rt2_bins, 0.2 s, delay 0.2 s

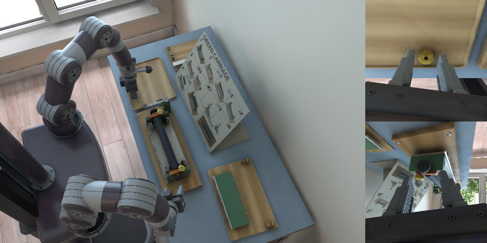R 358 -165 138, 35 63 -69, -94 24 -25, 46. L 346 373 31, -1 -2 -100, -17 -98 2, 40. Base. Camera 270 -590 1474, 14 45 -88, 94 -34 -2

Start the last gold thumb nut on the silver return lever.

0 128 128 128 128 128 128 130 128 129 126 128 128 128 146 128 128 128
